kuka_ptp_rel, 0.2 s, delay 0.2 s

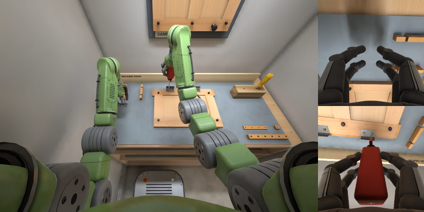R joints -12 45 17 69 115 151 32, 682 -73 205, 29 4 -96, -12 99 0, 35, tips 18 -25 146, 18 26 145, -18 25 145, -18 -25 146. L joints 3 -6 83 35 121 147 -62, 535 219 102, 0 0 -100, 100 0 0, 22, tips 19 19 146, 18 -19 147, -18 -20 147, -18 20 146. Torso joints 704. Base. Head 0 56. Camera 107 1 688, 56 0 -83, 0 -100 0

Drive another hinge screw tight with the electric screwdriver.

R: PTP_REL {A1 0.63, A2 -0.56, A3 -0.22, A4 0.68, A5 -0.07, A6 -0.13, A7 0.45}
R: GRIP(20.1)
L: PTP_REL {A1 0.08, A2 0.05, A3 -0.06, A4 -0.01, A5 0.06, A6 -0.04, A7 -0.04}
L: GRIP(22.5)
